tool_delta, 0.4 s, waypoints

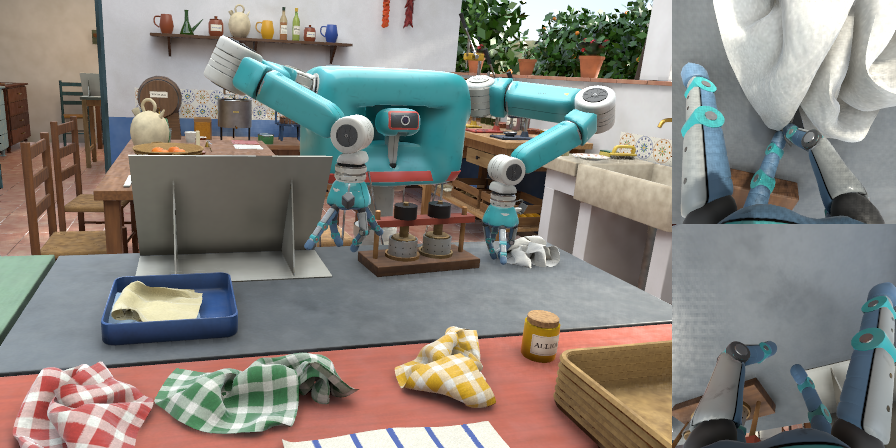R 35 332 1077, 0 100 0, -67 -1 74, 26, tips 0 -20 123, 96 0 109, 0 20 123, -92 0 112. L 424 436 1378, 1 100 0, 99 -1 -11, 0, tips 0 8 126, 92 0 112, 0 -5 127, -96 0 109. Base. Camera 452, 1 26 96, 100 -4 0

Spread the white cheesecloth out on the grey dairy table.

R500499500t500501500i500500500m500500500r496500496 L500502503500500500500t500465471i494500504m500548454r508500506 B500500500
